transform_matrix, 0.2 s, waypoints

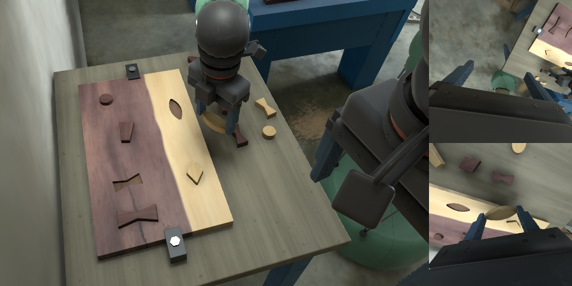R 788 -95 101, 0 0 -100, -36 93 0, 67. L 840 267 355, 0 0 -100, 0 -100 0, 110. Camera 1041 330 653, -32 -53 -79, -89 46 5
right matrix: -0.933 -0.361 0.004 0.788 -0.361 0.933 0.001 -0.095 -0.004 -0.001 -1.000 0.101; gripper: 0.067
left matrix: 1.000 0.001 -0.002 0.840 0.001 -1.000 0.001 0.267 -0.002 -0.001 -1.000 0.355; gripper: 0.110

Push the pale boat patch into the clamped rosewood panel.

right matrix: -0.979 -0.202 0.003 0.800 -0.202 0.979 -0.001 -0.138 -0.003 -0.001 -1.000 0.101; gripper: 0.056
left matrix: 1.000 0.001 -0.001 0.840 0.001 -1.000 0.002 0.266 -0.001 -0.002 -1.000 0.355
